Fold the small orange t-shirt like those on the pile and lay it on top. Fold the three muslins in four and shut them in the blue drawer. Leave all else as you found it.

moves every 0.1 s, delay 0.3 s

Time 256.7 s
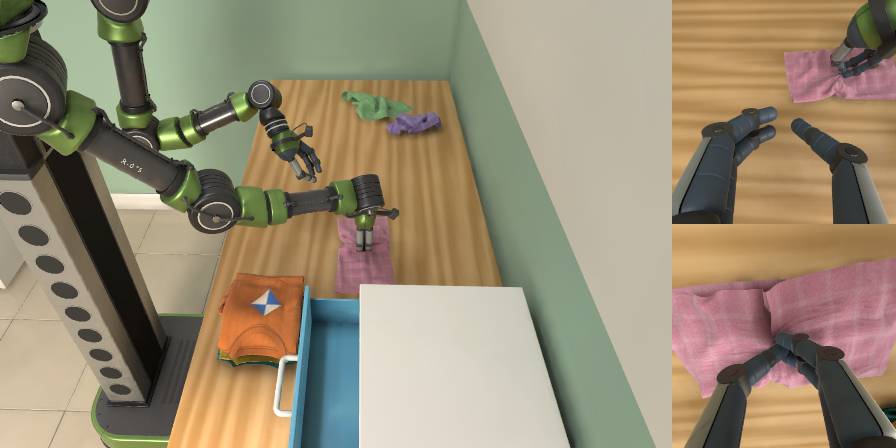C542 R518741489500600497497497400000t500497645i512500646m488504647e438666445 L485710526556583498486507401015t500517645i512484646m488484646e373685535

Ri500511499m500512500
Rt500496500
hold
hold
hold
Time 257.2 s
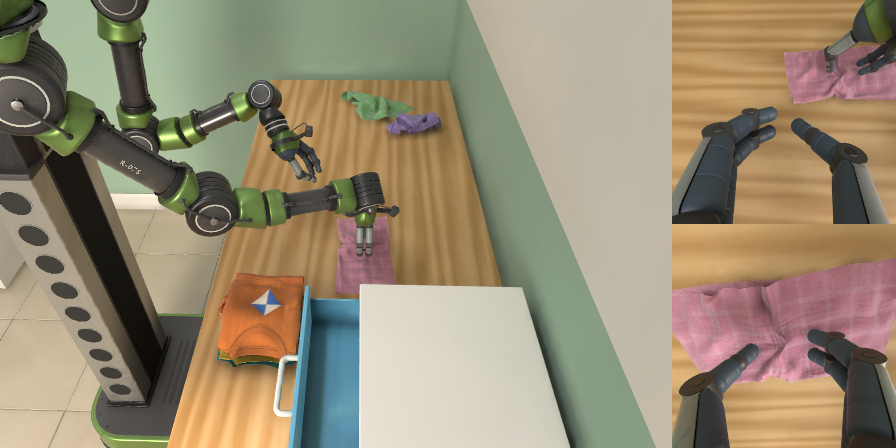C542 R518739489500600498497498400056t500462645i512535647m488535647e437667444 L485710526556583498486507401015t500517645i512484646m488484646e373685535

R499502499
R499506499
R499510499
R499513499
R499512499
R499511499i500499500m500499500
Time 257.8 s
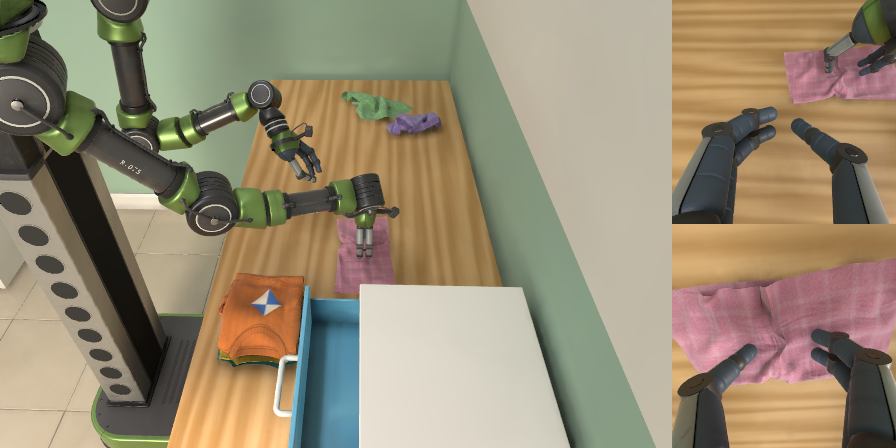C542 R518740488500600498497498400059t500461646i512538647m488538647e437667444 L485710526556583498486507401015t500517645i512484646m488484646e373685535

Rt500504499i500497499m500497499
Rt500510498i500493499m500493499
Rt500517497i500487498m500487498
R499502499t500524494i500481497m500481497
Rt500520495i500482497m500482497
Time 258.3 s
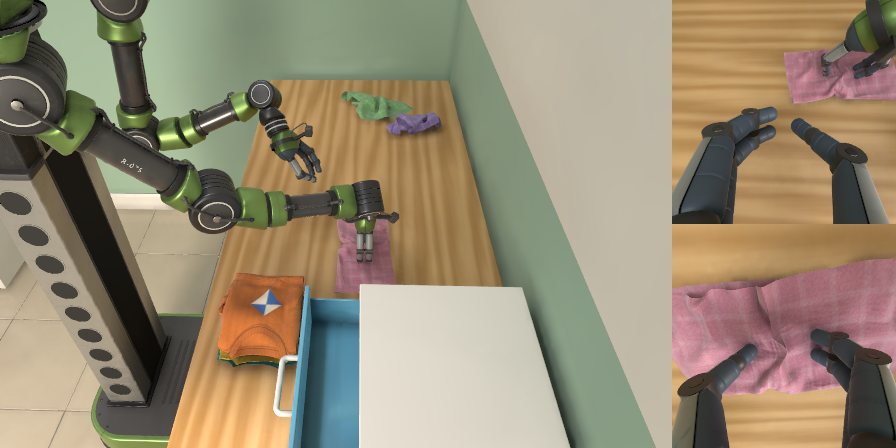C542 R519744488500600499497499400057t500463645i512536646m488536646e439666445 L485710526556583498486507401015t500517645i512484646m488484646e373685535

Rt500512497
Rt500503501i500494500m500494500
Rt500498503i500498501m500498501
Rt500495503i500502502m500502502
Rt500492503i500505502m500505502
